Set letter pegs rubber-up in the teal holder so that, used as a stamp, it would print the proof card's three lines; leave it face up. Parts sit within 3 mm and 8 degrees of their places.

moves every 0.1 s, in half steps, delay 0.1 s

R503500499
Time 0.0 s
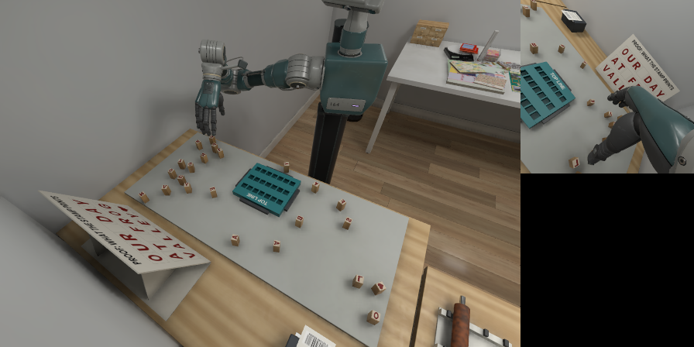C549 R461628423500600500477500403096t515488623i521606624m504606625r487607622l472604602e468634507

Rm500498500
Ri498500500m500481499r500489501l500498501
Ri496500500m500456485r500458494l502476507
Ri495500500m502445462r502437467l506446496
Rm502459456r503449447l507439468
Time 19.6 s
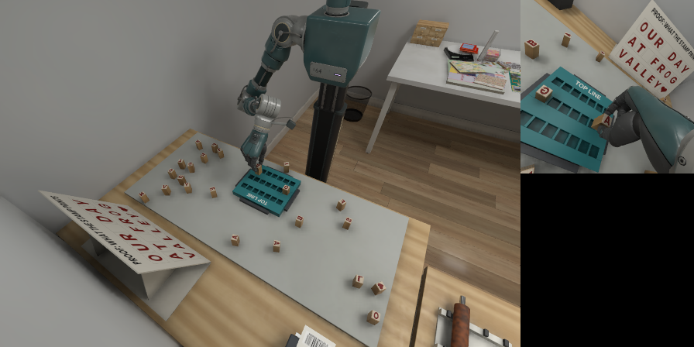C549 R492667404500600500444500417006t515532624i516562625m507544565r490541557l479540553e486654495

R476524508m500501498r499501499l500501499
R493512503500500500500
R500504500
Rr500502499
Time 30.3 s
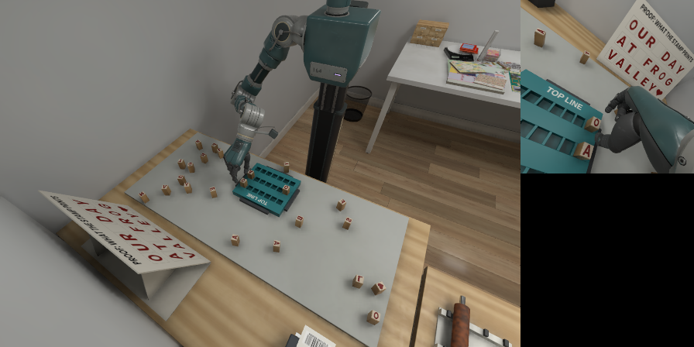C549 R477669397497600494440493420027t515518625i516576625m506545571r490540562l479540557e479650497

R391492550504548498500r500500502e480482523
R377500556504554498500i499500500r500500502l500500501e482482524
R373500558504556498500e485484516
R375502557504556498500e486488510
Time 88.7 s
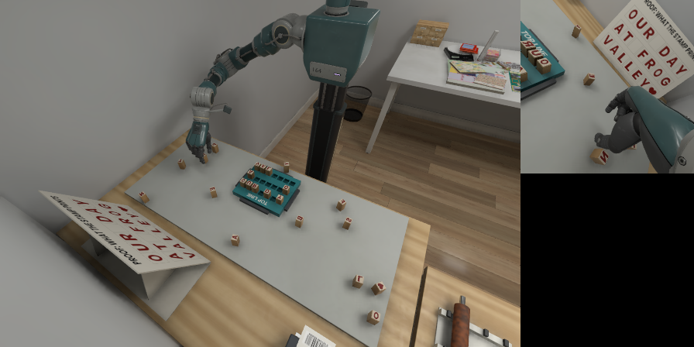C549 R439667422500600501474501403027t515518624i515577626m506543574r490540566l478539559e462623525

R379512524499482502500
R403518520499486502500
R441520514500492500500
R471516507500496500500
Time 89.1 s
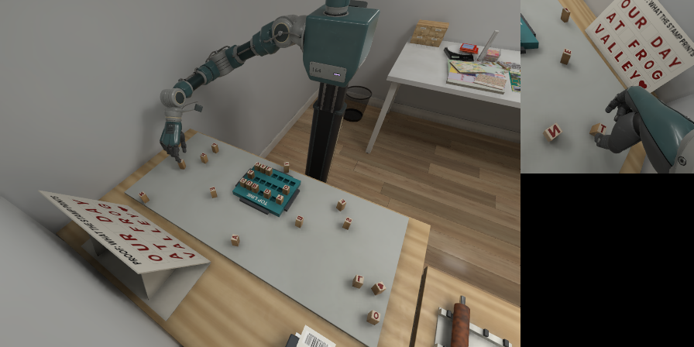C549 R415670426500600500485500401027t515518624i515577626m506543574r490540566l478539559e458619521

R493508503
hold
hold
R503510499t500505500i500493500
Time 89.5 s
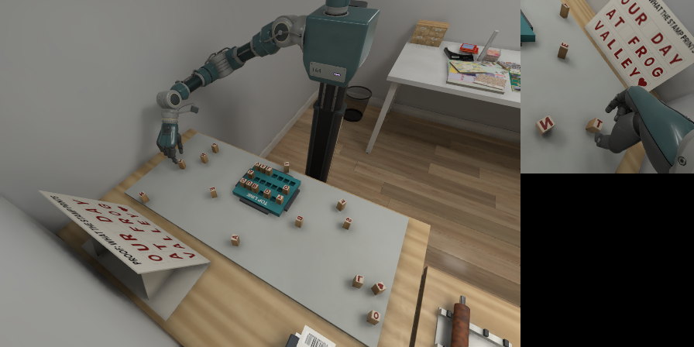C549 R413671427500600500486500401027t515518624i515577626m506543574r490540566l478539559e458620520

R501524498500498500500
R502534497t500505500i500493500
R503532499t500504500i500492499
R504522501t500504500i500492500
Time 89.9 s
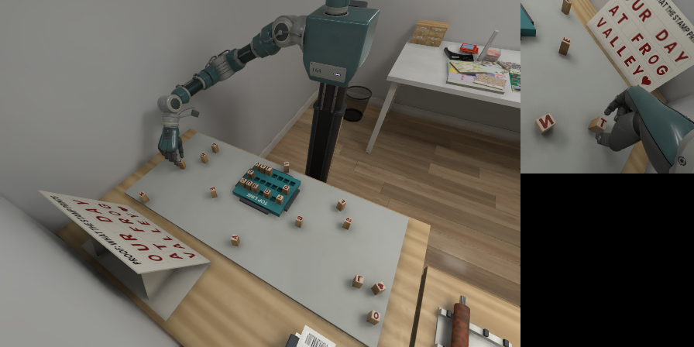C549 R413677426501600500487500401019t515523625i515570626m506543574r490540566l478539559e459622518

R503512502t500504500i501493500
R502504501t500505500i501494500
Rt500505500i501493500
Rt500505500i501494500
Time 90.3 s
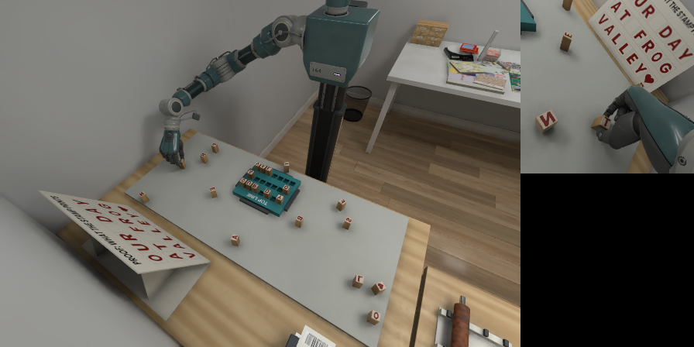C549 R413679426501600500487500401010t515527625i516561626m506544574r490540566l478539559e460624518

Rt500503499i500496498
Rt500507498i501492497m500500499r500500498l501500499
R504496501t501511496i502489495m500500497r500500497l501500497
R511484498t501512496i502489496
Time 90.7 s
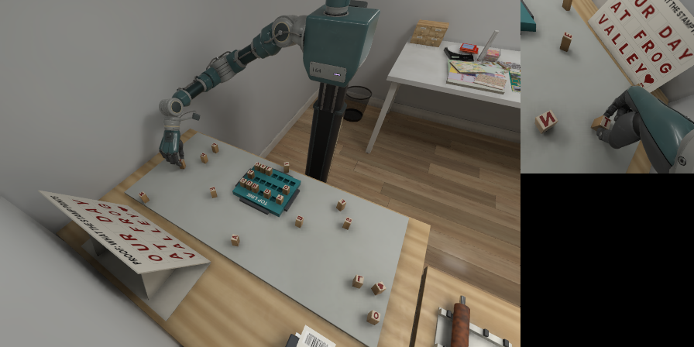C549 R413679426501600500487500401008t515528625i516559626m506544574r490540565l479539559e460624518

R522468495499502502500t501513497i502488496m500500497r500500497l501500497
R549446487499508502500m500500497r500500497
R582432477500512500500m500500497l501501498
R615430467501518498500m500500497r500500497l500500498e501488517
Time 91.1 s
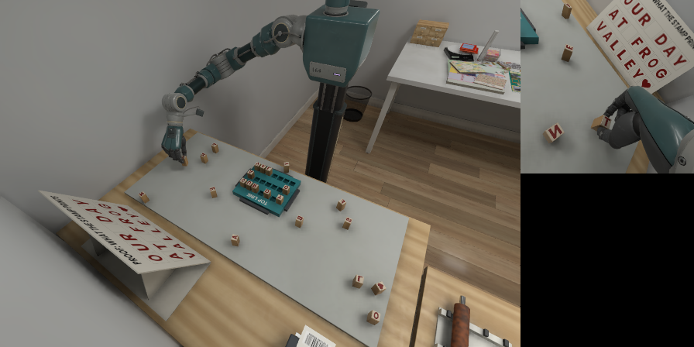C549 R419671424500600500484500401007t515529624i516559625m507544569r490540562l479540555e459621520

R635440462501520498500e507508504
R646462457500522500500m500500497r500501497l500500498
R648482456500524500500
R648494456501524498500
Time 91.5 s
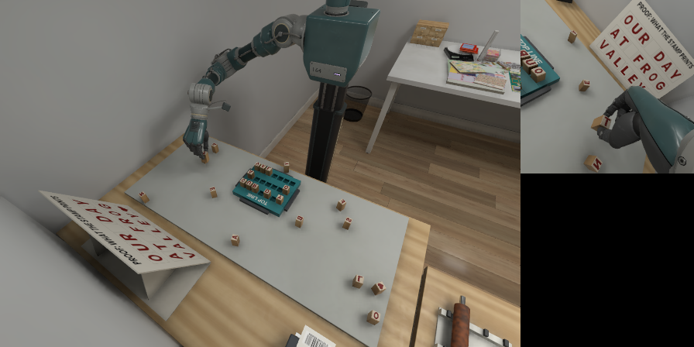C549 R447661416499600500469500405007t515529624i516559626m507544566r490540559l479540553e460622522

R646496457501524498500m500500497r500501498l500501499
R644498456500524500500
R640498458500522500500
R618498465500518500500t502512497m500501499r499501499l500501499
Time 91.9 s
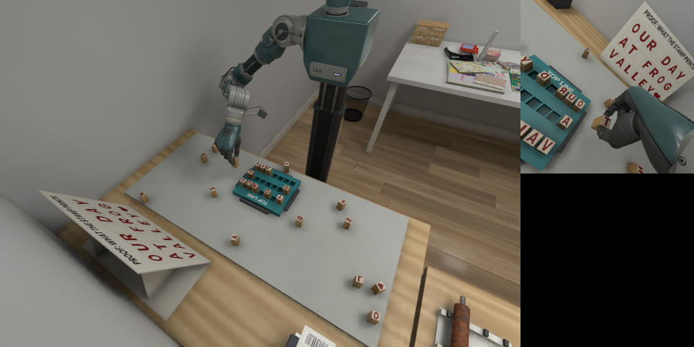C549 R476661407500600500453500412007t515529624i516559626m507544563r490541557l478541552e468638507

R591502474500514500500
R555516486500510500500
R528528494
R509542501
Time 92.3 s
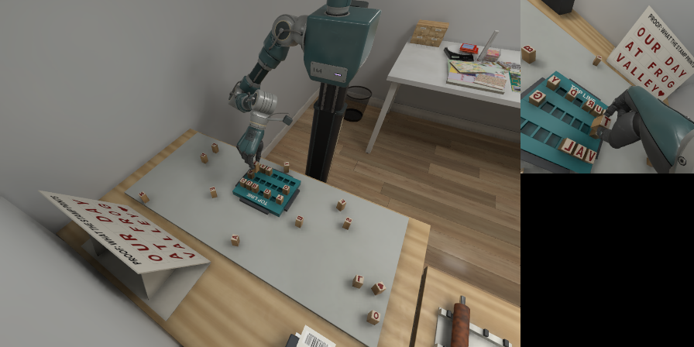C549 R492662402500600500445500416008t515529624i516559626m507545562r490542556l478542551e477648493

R503546499
R503540499
R503528499
R503514502
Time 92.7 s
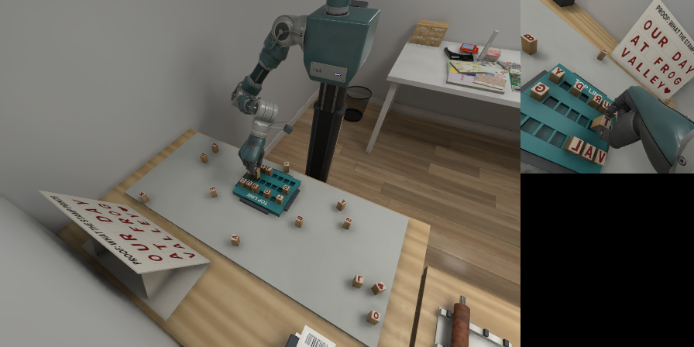C549 R493671402500600500445500416008t515529624i516559626m507545562r490542556l478542551e480650496

hold
hold
hold
R501500498501500498500
R499502497504502498500
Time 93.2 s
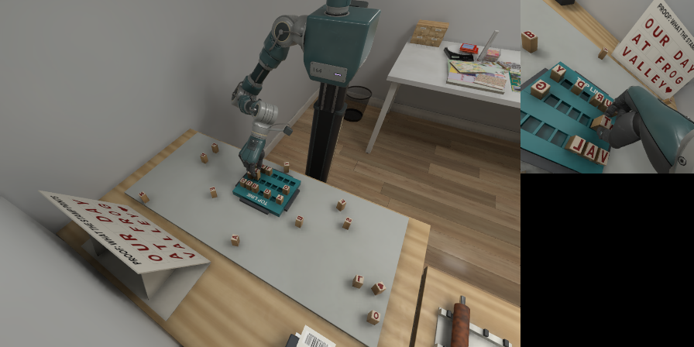C549 R493672402500600500445500416008t515529624i516559626m507545562r490542556l478542551e480650497

R499504497
R503508499
R504510501
R504510501
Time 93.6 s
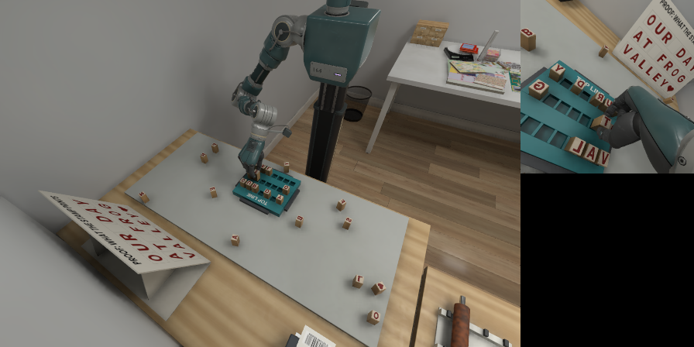C549 R492674401501600502444502417008t515529624i516559626m507545562r490542556l478542551e480650496

R503508499
R502510501
R502510501
R502510501
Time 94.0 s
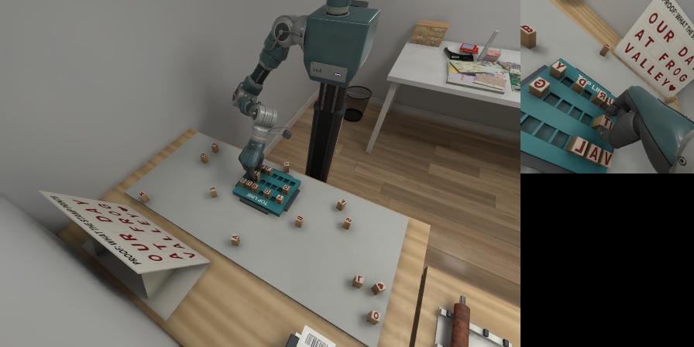C549 R492676401501600502444502417008t515529624i516559626m507545562r490542556l478542551e481651497

R503508499
hold
hold
R503498502
hold
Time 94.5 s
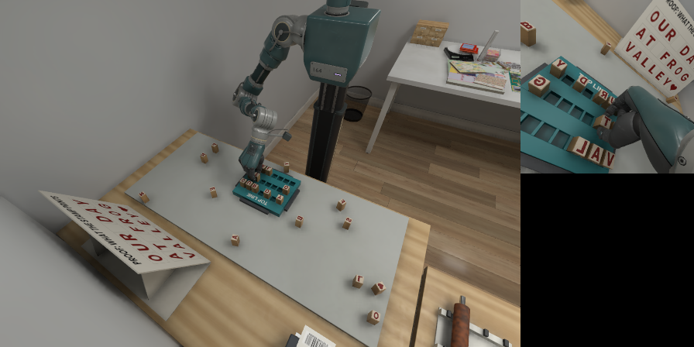C549 R492677401501600502444502417008t515529624i516559626m507545562r490542556l478542551e481651498

Rt501506498i501494498
R503498499t499500500i500499500
Rt500499500i500501500
Rt500499500i500502500
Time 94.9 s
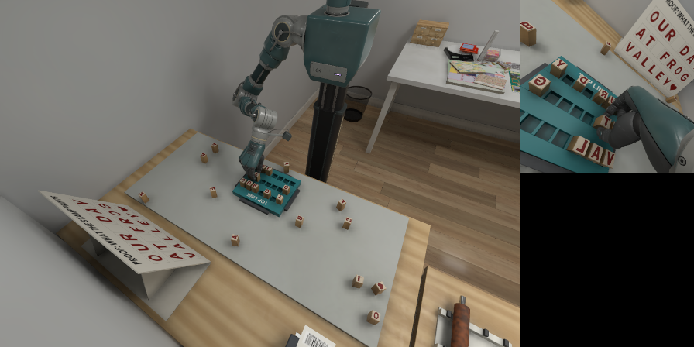C549 R492677401501600502444502417009t515528624i516560626m507545562r490542556l478542551e481651498

R502498501t501498500i500502500
Rt500497500i499503500
R502492501t500492500i499510500m500499504r500500503l500499503
R503482499t499489500i499514500r500499504
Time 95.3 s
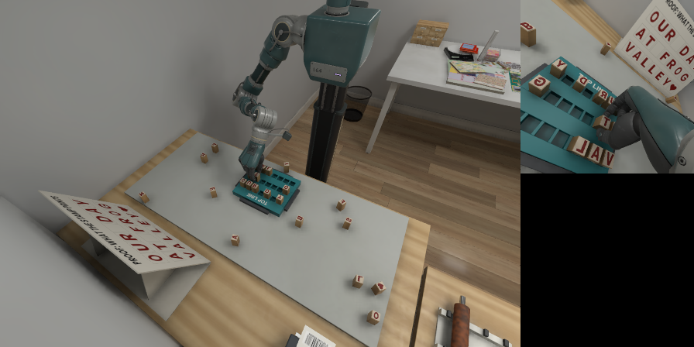C549 R492677401501600502444502417012t516526625i516562626m507545562r490542556l478542551e481651498

R503470499t500493500m500499508r500498508l501498506
R502456501m500499507l501499503
R491452499m499500506l500500503
R470460495500502500500m499500504r500500502l500500502
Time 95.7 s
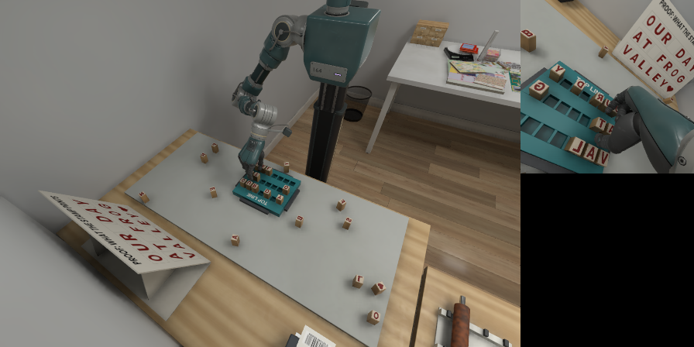C549 R492671401501600502444502417027t515517625i515576626m507543570r490540563l478540556e480650496

R440476489500504500500r500500502
R404488485500506500500m500500501
R377496479500506500500l501500501
R362498477499506502500
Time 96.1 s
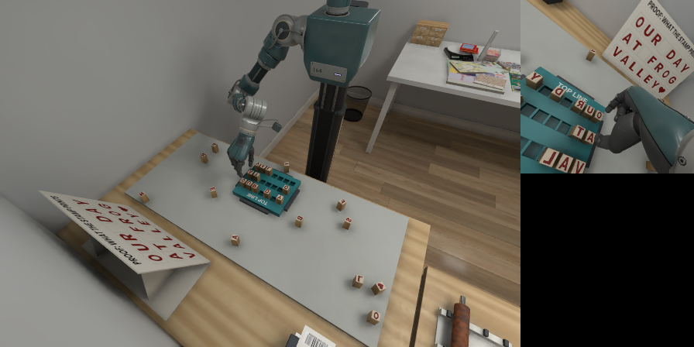C549 R480666399501600502442502418028t515517625i515577626m506543574r490540566l478540558e475647494

R356498475499508502500e459462497
R355498477499508502500l500499501
R353498476498508503500
R353500476498508503500
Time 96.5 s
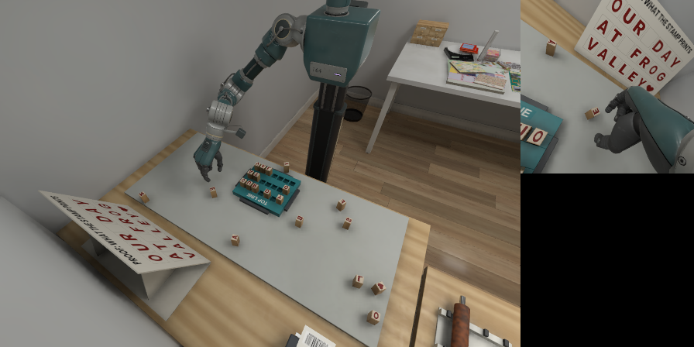C549 R450666395502600502439502421028t515517625i515577626m506543574r490540566l479539559e467639493

R353498476498508503500
R353498476499506502500
R355500477499506502500
R355504477498508503500
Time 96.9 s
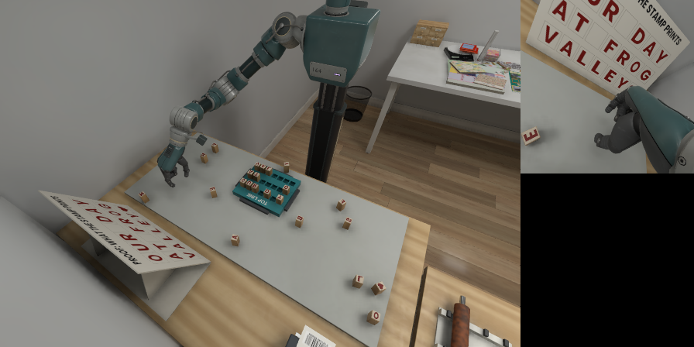C549 R420666390501600501435502424028t515517625i515577626m506543574r490540566l478539560e462633485

R368510478498508503500
R389516483498506503500
R422520487499504504500
R457520493
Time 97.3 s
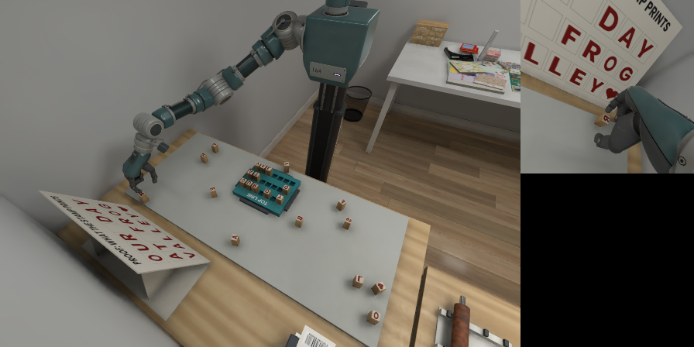C549 R392668385502600500431501427028t515517625i515577626m506543574r490540566l478539560e459623469

R485512497499502504500
hold
R504500501
R504500501
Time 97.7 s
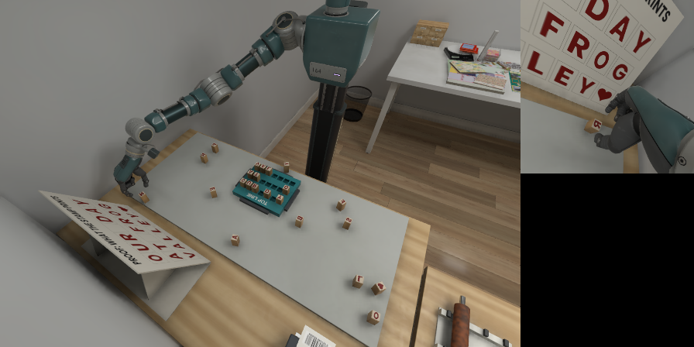C549 R386671384500600500430500428028t515517625i515577626m506543574r490540566l478539560e459619463

hold
R504506501500498500500t500505500i500493500
R504516501
R506526502500498500500t500505500i500493500
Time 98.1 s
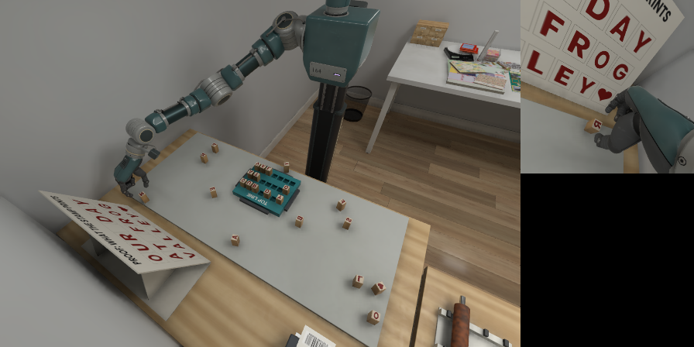C549 R386672384500600500431500428026t515518625i515575626m506543574r490540566l478539560e459619463

R506532502t500505500i500493500
R506528502i500493500
R504518501t499505500i500492500
R504508501t500505500i501492500
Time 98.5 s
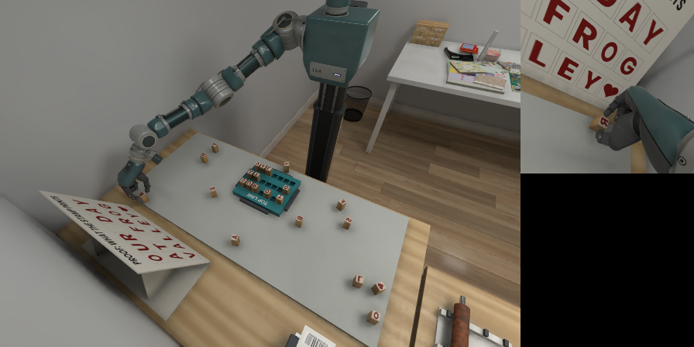C549 R386678384500600500431500427015t515524625i515566626m506543574r490540566l478539560e460620461

Rt500505500i501492500
Rt500505500i501492500
Rt500503499i500494498
Rt500508498i501491496m500500498r500501498l501501498
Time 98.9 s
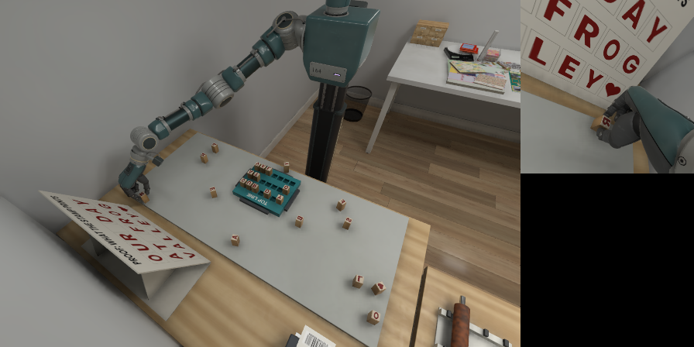C549 R386680384500600500431500427008t515528625i516560627m506543574r490540566l478539560e460620460

Rt501513496i502487494m500500497r500500497
R505490503m500500497l501500497
R505478503i502489496m500500497r500500497l501500497
R503462502m500500497r500500497
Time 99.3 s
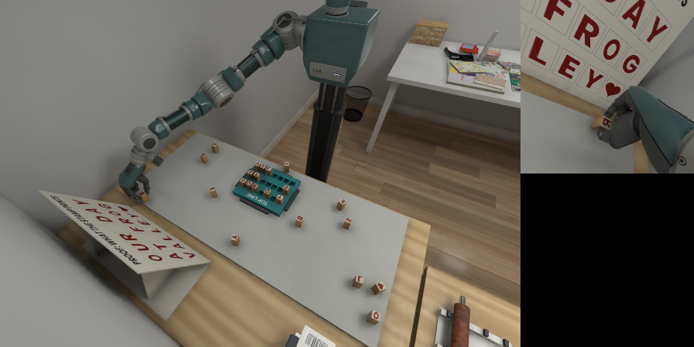C549 R386679384500600500431500427007t515528624i516558626m506543572r490540564l479540558e460620460

R504446501500498500500m500500497r500500497l500500498
R504432501m500500497r500500497l500500498
R503428502
R504438501m500500497r500501497l500501498
